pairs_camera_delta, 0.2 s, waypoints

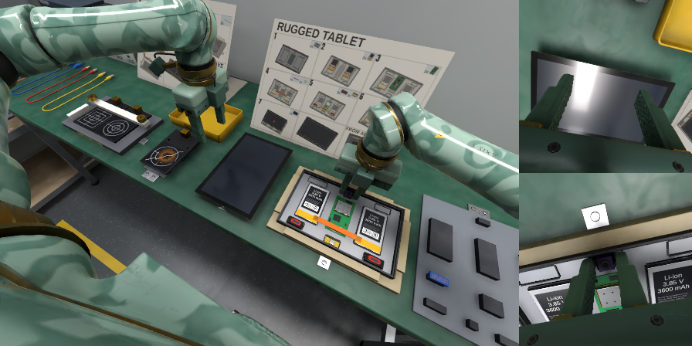R 219 44 508, 0 61 80, 88 38 -29, 23. L -113 -106 494, 0 61 80, 48 -70 53, 66. Base. Camera 1264, 0 -60 -80

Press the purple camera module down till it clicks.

R: position x=+5 y=+0 z=-6 rotation rx=+0.1 ry=+0.0 rz=+0.0 grip=+7 | L: position x=+0 y=+0 z=+0
